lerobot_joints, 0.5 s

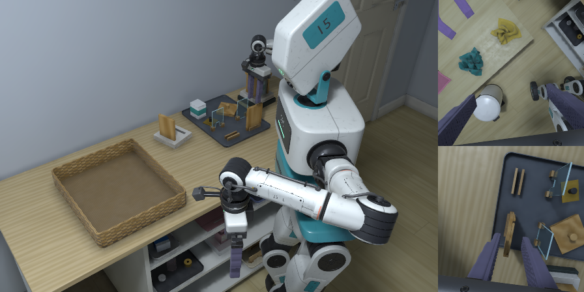R joints 95 134 -87 122 -90 97 133, 140 -561 167, 1 0 -100, 58 -81 0, 38. L joints -3 112 17 115 116 -93 29, 344 397 292, 0 0 -100, 0 -100 0, 128. Torso joints 381. Base. Camera 452 1139 1196, -7 -79 -60, -100 8 2
{"right_j1.pos": 94.7, "right_j2.pos": 133.5, "right_j3.pos": -87.5, "right_j4.pos": 121.6, "right_j5.pos": -89.6, "right_j6.pos": 96.5, "right_j7.pos": 132.6, "right_grip.pos": 30, "left_j1.pos": -2.7, "left_j2.pos": 111.8, "left_j3.pos": 17.3, "left_j4.pos": 114.6, "left_j5.pos": 115.7, "left_j6.pos": -93.2, "left_j7.pos": 29.2, "left_grip.pos": 100, "t1.pos": 381.3, "forward.pos": 0.0, "left.pos": 0.0, "turn_left.pos": 0.0}

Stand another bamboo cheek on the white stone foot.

{"right_j1.pos": 94.5, "right_j2.pos": 134.9, "right_j3.pos": -89.0, "right_j4.pos": 121.7, "right_j5.pos": -90.5, "right_j6.pos": 94.9, "right_j7.pos": 132.9, "right_grip.pos": 30, "left_j1.pos": -2.6, "left_j2.pos": 111.8, "left_j3.pos": 17.3, "left_j4.pos": 114.6, "left_j5.pos": 115.7, "left_j6.pos": -93.3, "left_j7.pos": 29.2, "left_grip.pos": 100, "t1.pos": 380.8, "forward.pos": -0.1, "left.pos": 0.0, "turn_left.pos": 0.0}
